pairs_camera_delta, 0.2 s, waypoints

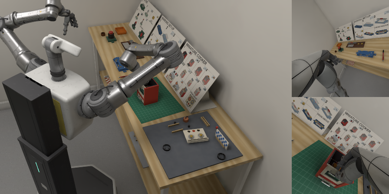R -22 -85 1714, -6 77 64, 91 -22 35, 2, tips 17 40 134, 26 58 135, 7 59 135, -11 46 60. L -469 -424 1727, -3 78 63, -30 59 -75, 104, tips 9 10 133, 25 -112 135, 6 -113 135, -11 -113 131. Base. Camera 1148, 3 -78 -63

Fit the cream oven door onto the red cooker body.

R: position x=+0 y=+1 z=+1 rotation rx=-0.1 ry=+0.0 rz=+0.0 grip=+4 thumb thumb_x=-1 thumb_y=-3 thumb_z=+0 index index_x=+0 index_y=+3 index_z=+0 middle middle_x=+0 middle_y=+4 middle_z=+0 ring ring_x=+0 ring_y=-1 ring_z=+1 | L: position x=+1 y=+0 z=+0 | base forward=+0 left=+0 turn_left=+0.1
